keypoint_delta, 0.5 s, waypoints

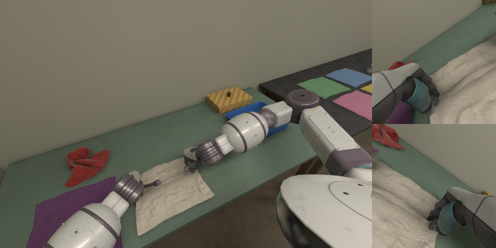R -12 749 533, 0 100 -1, -45 1 89, 0, tips 21 48 154, 33 63 155, 6 63 155. L -254 747 411, 0 100 0, 46 0 -89, 0, tips 22 -50 152, 31 -67 155, 6 -63 152. Base. Camera 773, -4 65 76, 100 5 0

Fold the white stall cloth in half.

R500471499499500501499500501t504526489i496483493m501490495 L500471500t502480492i498515494m500503499 B500500500
